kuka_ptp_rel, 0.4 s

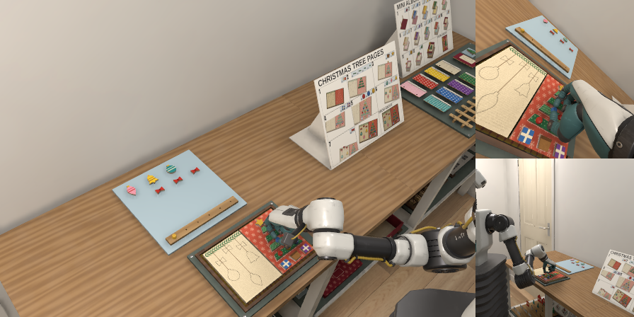R joints -12 23 121 -5 -85 54, 354 -374 37, -3 3 -100, 71 -70 -4, 2, tips 17 34 106, 19 57 108, 7 44 67, -10 41 59, -22 40 54. Torso joints 365. Base. Camera 502 309 1008, -1 -71 -71, -99 -7 9

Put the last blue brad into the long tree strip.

PTP_REL {A1 0.35, A2 -1.53, A3 -1.35, A4 -1.18, A5 1.11, A6 -0.79}
GRIP(0.0)
